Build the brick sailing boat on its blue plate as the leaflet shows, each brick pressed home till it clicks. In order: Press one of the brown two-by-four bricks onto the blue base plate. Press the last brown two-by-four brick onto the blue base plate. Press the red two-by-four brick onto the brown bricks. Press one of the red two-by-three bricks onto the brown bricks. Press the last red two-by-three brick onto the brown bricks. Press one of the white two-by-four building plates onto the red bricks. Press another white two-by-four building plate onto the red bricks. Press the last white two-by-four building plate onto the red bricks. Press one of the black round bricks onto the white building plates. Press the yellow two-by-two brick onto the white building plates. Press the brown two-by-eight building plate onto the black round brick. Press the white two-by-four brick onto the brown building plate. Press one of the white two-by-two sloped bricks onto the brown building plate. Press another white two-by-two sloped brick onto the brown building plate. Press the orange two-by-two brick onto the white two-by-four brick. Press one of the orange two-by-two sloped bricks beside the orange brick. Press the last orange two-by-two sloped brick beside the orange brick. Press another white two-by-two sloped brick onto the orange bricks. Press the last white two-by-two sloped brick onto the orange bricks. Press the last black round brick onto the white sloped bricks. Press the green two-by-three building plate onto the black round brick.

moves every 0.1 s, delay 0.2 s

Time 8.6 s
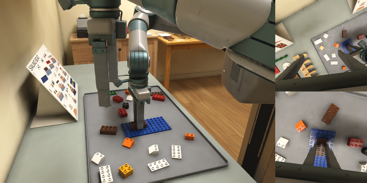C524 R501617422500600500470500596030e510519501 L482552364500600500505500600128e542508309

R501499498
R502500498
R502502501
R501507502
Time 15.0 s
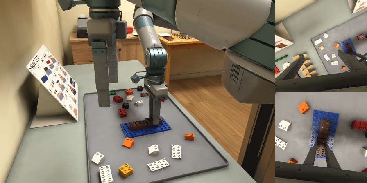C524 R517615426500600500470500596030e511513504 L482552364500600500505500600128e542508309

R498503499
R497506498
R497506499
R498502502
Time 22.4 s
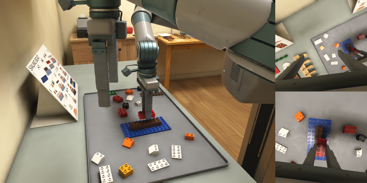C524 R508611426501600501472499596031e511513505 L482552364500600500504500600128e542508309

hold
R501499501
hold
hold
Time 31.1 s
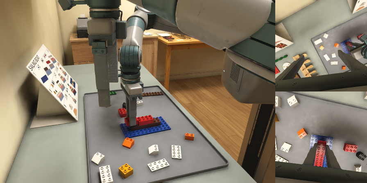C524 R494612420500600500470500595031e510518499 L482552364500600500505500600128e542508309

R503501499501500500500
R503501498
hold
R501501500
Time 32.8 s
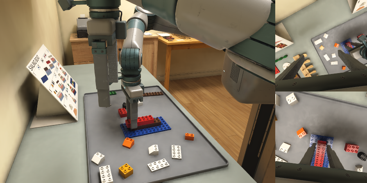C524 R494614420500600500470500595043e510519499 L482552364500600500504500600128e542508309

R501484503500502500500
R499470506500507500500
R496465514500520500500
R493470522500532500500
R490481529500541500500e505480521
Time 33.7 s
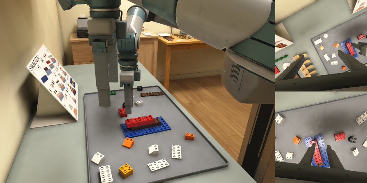C524 R490602430500600500522500598043e513507509 L482552364500600500505500600128e542508309

R490509531500545500500
R489511531500545500500
R490513529500544500500
R491515527500539500500
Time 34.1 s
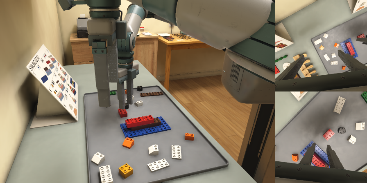C524 R487603439500600500563500577043e514506514 L482552364500600500504500600128e542508309

R493516522500532500500
R496511514500520500500
hold
hold
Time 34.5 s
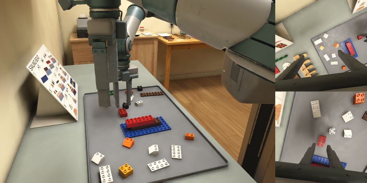C524 R483609449500600500593500536043e514506520 L482552364500600500505500600128e542508309

hold
R501499501
hold
hold
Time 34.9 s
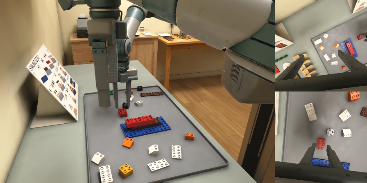C524 R483610450500600500595500531043e514506520 L482552364500600500504500600128e542508309

R500513501500501500500
R500525501
R501530501
R500523501
R501513501
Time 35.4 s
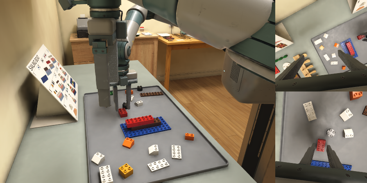C524 R483615450500600500595500531043e513508520 L482552364500600500505500600128e542508309

hold
hold
R501499501500500500460
R501499501500500500460
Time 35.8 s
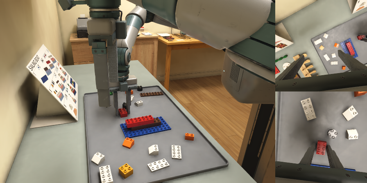C524 R483620450500600500595500531043e512512519 L482552364500600500505500600128e542508309

R501499501500500500490
R501499501500500500490
R501499501500500501490
hold
hold
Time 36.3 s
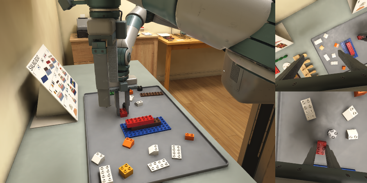C524 R483620450500600500595500531031e512512519 L482552364500600500504500600128e542508309

hold
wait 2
R507487497500493500500
R515473494500484500500
R525461488500472500500e507477498
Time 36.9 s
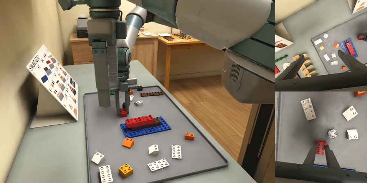C524 R483620450500600500595500532031e512511519 L482552364500600500504500600128e542508309

R533457484500464500500
R538458481500458499500
R540460480500456499500
R540465480500456499500
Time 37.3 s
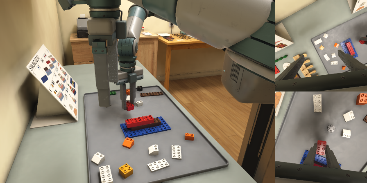C524 R491608445499600500580501560031e514504519 L482552364500600500505500600128e542508309

R540470480500456500500
R540476480500456500500
R539484481500455500500
R539497481500456499500
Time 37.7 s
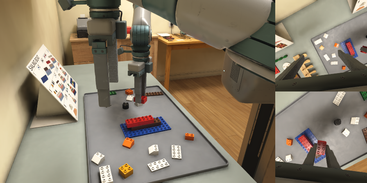C524 R504596438499600500538500593031e517499517 L482552364500600500504500600128e542508309

R538512481500457499500
R531530485500466499500
R522543489500476500500
R513544495499487500500e491526485
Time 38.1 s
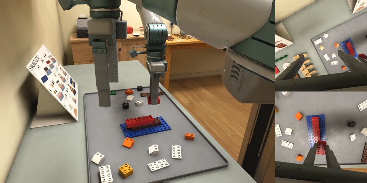C524 R517596431500600501486499599031e516499511 L482552364500600500505500600128e542508309

R506537498499494500500e493522490
R503521500
hold
R501501501
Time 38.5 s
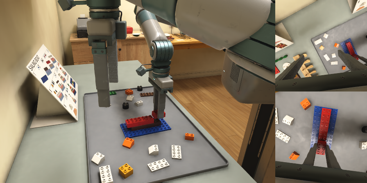C524 R521611428500600500470500595031e512509505 L482552364500600500505500600128e542508309

hold
hold
R499503500
R498506498
R498506499
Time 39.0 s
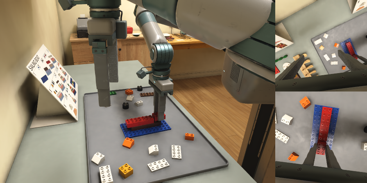C524 R522612428500600500470500595031e512509505 L482552364500600500505500600128e542508309

R498502501
R499501503
R498501505
R499501504
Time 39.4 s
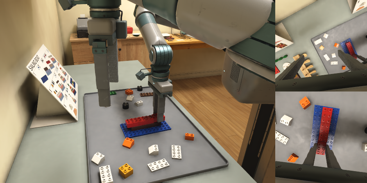C524 R521613428500600500470500595031e512510504 L482552364500600500505500600128e542508309

R501502502
R502505500
R502508500
R502509500500499500500
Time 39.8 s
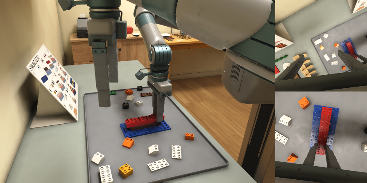C524 R520613428500600500470500595031e512511506 L482552364500600500504500600128e542508309

hold
hold
hold
R502503500500500500500
R502500500
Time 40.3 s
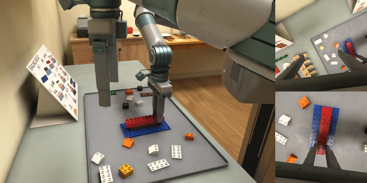C524 R520614428500600500470500595031e511511505 L482552364500600500505500600128e542508309

hold
R502499500500500500512
hold
hold
R501499501
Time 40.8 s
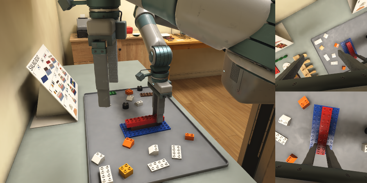C524 R521614428500600500470500595043e511511505 L482552364500600500504500600128e542508309

R501497501
R501484500500499500500
R502469496500496500500
R506459483500486500500
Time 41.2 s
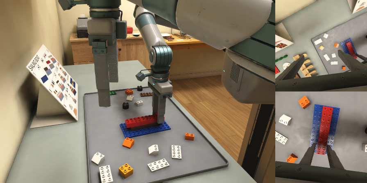C524 R521614428500600500470500595043e511511505 L482552364500600500504500600128e542508309

R511460468500475500500
R516474453500465500500
R519488445500459500500
R520503442500456500500
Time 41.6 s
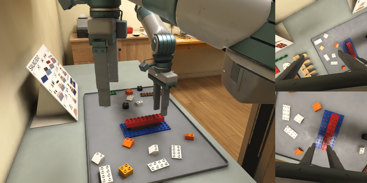C524 R523600419500600500447500585043e514505498 L482552364500600500505500600128e542508309

R520512442500455500500
R519519443499456500500
R518522447499459500500
R514522457499467500500
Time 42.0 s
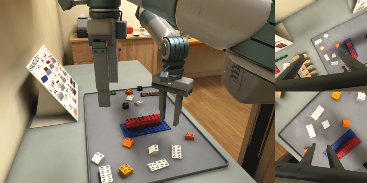C524 R529603398500600501412499547043e515513478 L482552364500600500504500600128e542508309

R511519469499476500500
R506513484499486500500
hold
hold
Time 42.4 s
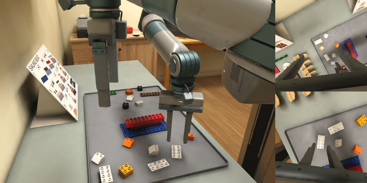C524 R533609386500600501401500517043e516520467 L482552364500600500505500600128e542508309

hold
hold
R500512501
R500524502
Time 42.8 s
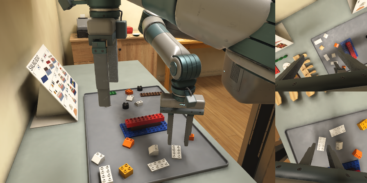C524 R533611385500600500401500514043e517522466 L482552364500600500505500600128e542508309

R500529502e499515496
R500524502500501501500e500512495
R500514501
hold
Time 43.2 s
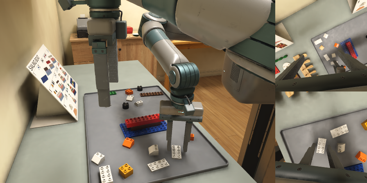C524 R533618386500600501401500514043e516525465 L482552364500600500504500600128e542508309

hold
R501499501499500500460
R501499501499500500460
R501499501500500500490
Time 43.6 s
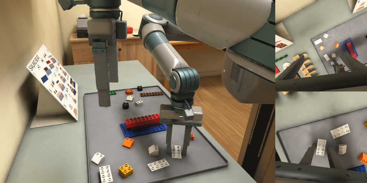C524 R533621386500600500401500514031e516527464 L482552364500600500504500600128e542508309

R501499501500500500490
R500497502500501500490
R497490507500505500500
R492483514500510500500
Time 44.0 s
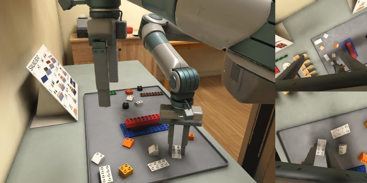C524 R533621386500600500401500515031e516527465 L482552364500600500505500600128e542508309

R487479521500516500500
R485481525500520500500
R483483527500522500500
R483485527500523500500
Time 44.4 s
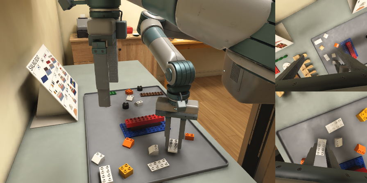C524 R530616390500600500404500527031e515523469 L482552364500600500505500600128e542508309

R482485528500523500500
R482486528500523500500
R482487528500523500500
R483488528500523500500
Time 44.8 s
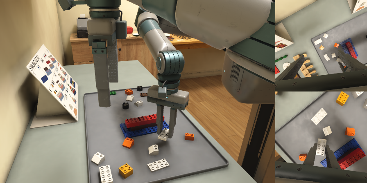C524 R523610400500600500415500552031e513518479 L482552364500600500504500600128e542508309

R483489528501522500500
R482489528501522500500
R482490528501522500500
R482492528500523500500
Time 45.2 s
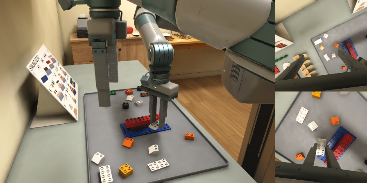C524 R517607409500600500432500574031e512514489 L482552364500600500505500600128e542508309

R483494528500523500500
R483496527500522500500e500493524
R486503522500518500500
R489509517500514500500
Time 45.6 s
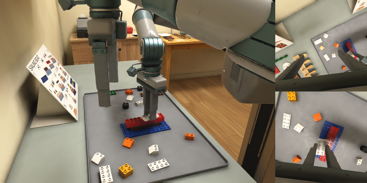C524 R511604419500600500455500589031e512511499 L482552364500600500505500600128e542508309

R495510510
hold
R500501502500501501500
hold
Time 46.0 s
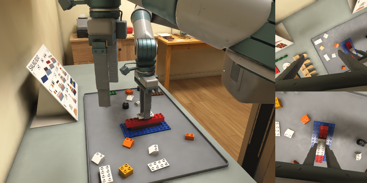C524 R507607424500600500469500595031e511511504 L482552364500600500505500600128e542508309

hold
R501503500
R500507499
R502506500
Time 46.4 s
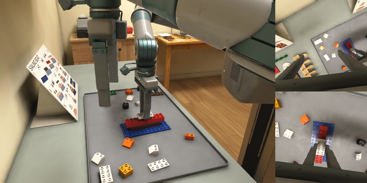C524 R507607424499600500470500595031e511511504 L482552364500600500504500600128e542508309

R503502502
R501499502
R499499502
R500499500
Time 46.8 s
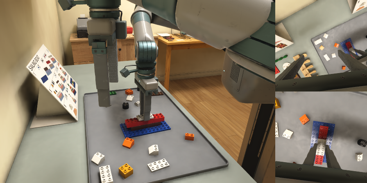C524 R507609424499600500470500595031e511512504 L482552364500600500505500600128e542508309

R502499499
R503500499
R501502501
R501507502
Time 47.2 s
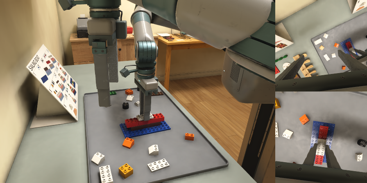C524 R507609424499600500470500595031e511512504 L482552364500600500505500600128e542508309

R500512502
R500513502
R501513502
hold
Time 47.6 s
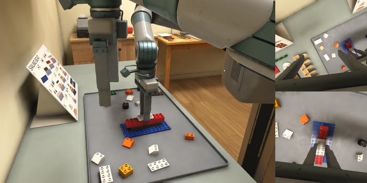C524 R507609424499600500470500595031e511512504 L482552364500600500505500600128e542508309

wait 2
R501505502
R501500502
R501499502
R501499502500500499512
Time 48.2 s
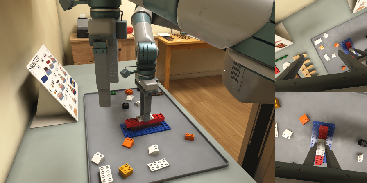C524 R507610424499600500470500595031e511513504 L482552364500600500505500600128e542508309

hold
R501499501
hold
R500497501500501500500
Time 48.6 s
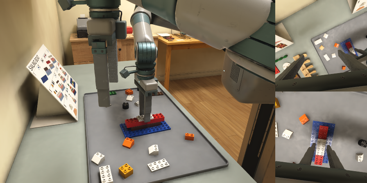C524 R507610424500600500470500595043e511513504 L482552364500600500505500600128e542508309

R497487504500503500500
R492475510500506501500
R481473522500513501500
R470478534500521500500
R461487542500526500500
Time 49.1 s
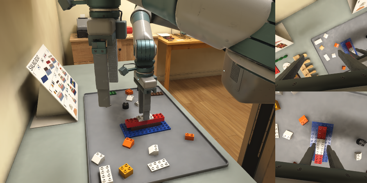C524 R506606425500600500473500596043e511511506 L482552364500600500505500600128e542508309

R457493545500528500500
R457499545500529500500e503501530
R458501545500529500500
R458504545500529500500
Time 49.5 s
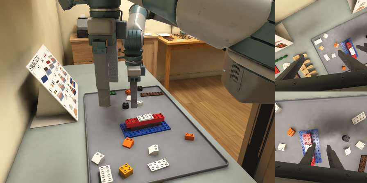C524 R494600438500600500500500600043e513508517 L482552364500600500505500600128e542508309

R458505545500529500500
R458508546500529500500
R458509545500528501500
R459512544501527501500
